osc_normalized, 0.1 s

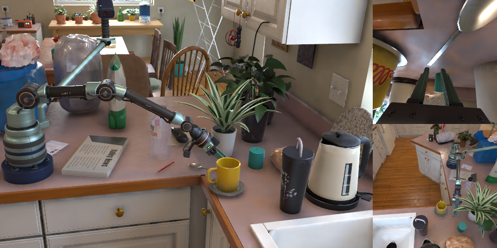R 601 432 29, 58 42 -70, -59 81 -1, 29. Camera 1172 -802 743, -49 79 -38, 84 54 2

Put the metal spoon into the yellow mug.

[0.000, 0.000, 0.000, 0.000, 0.000, 0.000, 0.27]
